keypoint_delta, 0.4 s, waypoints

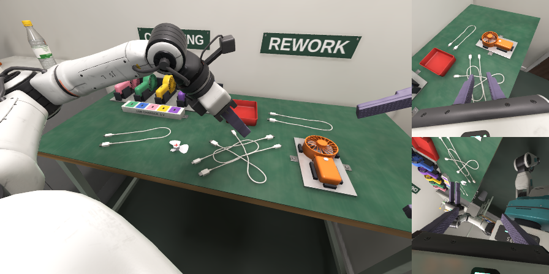R 233 154 161, -85 48 23, -6 34 -94, 128. L 89 269 378, 59 77 24, 39 0 -92, 38. Base. Head 39 39. Camera 399, 0 63 78, 100 0 0

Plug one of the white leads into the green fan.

R500500500500500500500500500 L633565544484511508475511504
